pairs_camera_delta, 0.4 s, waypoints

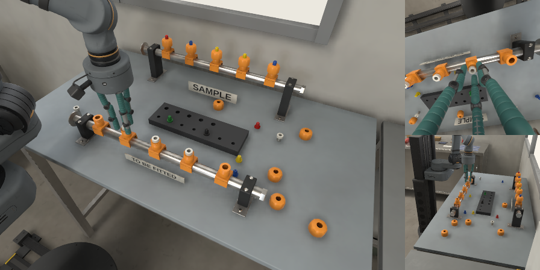R -214 -28 711, -1 70 71, -100 2 -3, 29. Base. Camera 600, 1 -70 -71

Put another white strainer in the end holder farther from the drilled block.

position x=-1 y=-6 z=-6 rotation rx=+0.0 ry=+0.0 rz=+0.0 grip=+1
